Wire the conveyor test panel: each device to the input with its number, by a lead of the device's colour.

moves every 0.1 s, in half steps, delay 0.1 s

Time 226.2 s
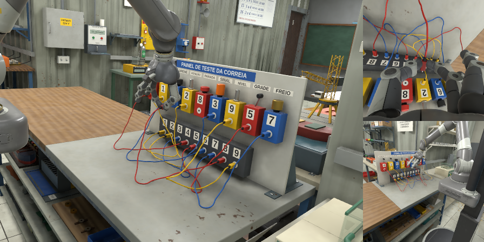C516 R488560507503594535419482556007t500485674i530595676m500516676r470601674e428446418

R590522547504514501500
R581524551504510499500
R565524543
R545520532
R521512519
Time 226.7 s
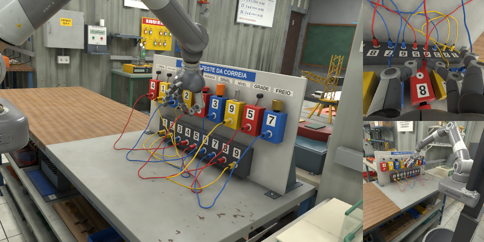C516 R510567519504593537425478563007t500485674i530595676m500516676r470601674e445460426

hold
hold
hold
hold
hold
R505498503
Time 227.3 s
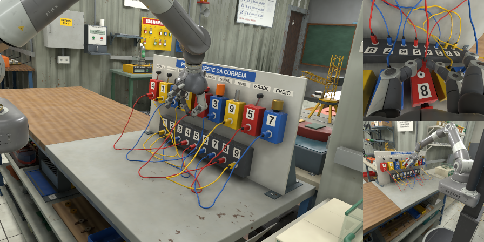C516 R512568520505593537425479563007t500485674i530595676m500516676r470601674e447462428

R510498506
R510500508
R509500510
R509498510
R508498508
